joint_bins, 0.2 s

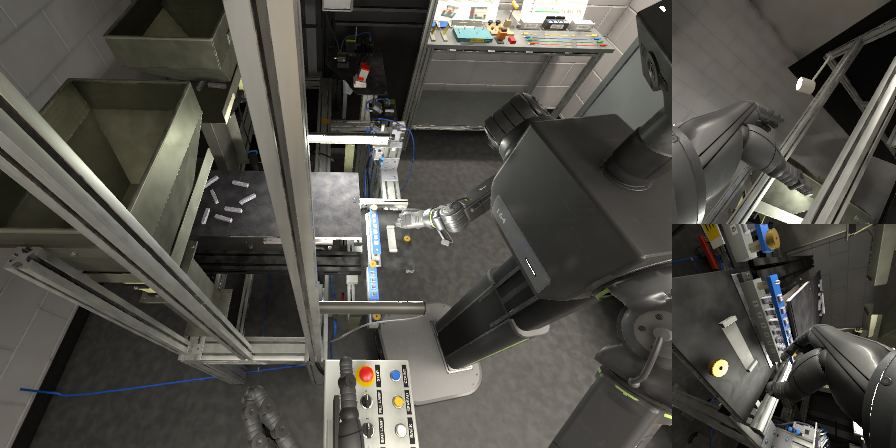R joints -56 17 -11 127 -52 -57 39, 177 -303 925, -7 -56 -82, 99 -10 -1, 21, tips 13 16 104, 13 63 105, 5 36 62, -8 34 55, -18 33 49. L joints 30 35 0 109 103 -34 32, 548 193 1457, 15 -98 13, -88 -19 -43, 81, tips 13 10 103, 18 -89 104, 3 -89 105, -11 -90 102, -24 -88 86. Torso joints 937. Base. Camera 533 235 1793, -11 -55 -83, -99 17 2

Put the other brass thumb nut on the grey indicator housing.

128 128 125 112 117 146 144 67 128 128 128 128 128 128 128 128 128 128 128 128 128 128 128 128 128 128 128 128 128 128 255 128 128 128 128 128 128 128 128 128 128 128 128 128 128 128 128 128 128 128
